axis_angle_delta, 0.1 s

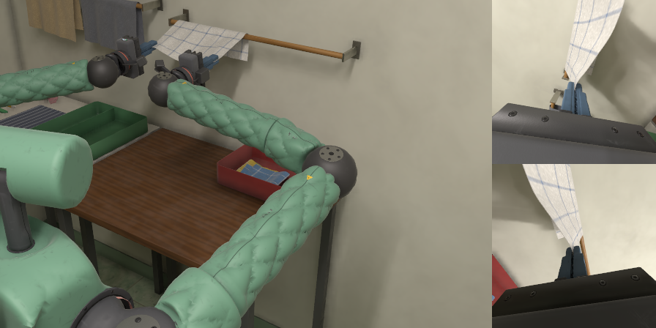R 862 212 394, 99 0 12, -12 0 99, 2. L 863 440 394, 99 0 12, 12 0 -99, 2. Camera -357 -710 903, 73 48 -48, 56 -83 2

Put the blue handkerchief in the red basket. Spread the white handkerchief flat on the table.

right position: -1.8 0.0 0.7; rotation: -0.02 1.00 -0.01 6.8; gripper: 0.3
left position: -1.8 0.0 0.8; rotation: -0.01 1.00 0.00 7.0; gripper: 0.3
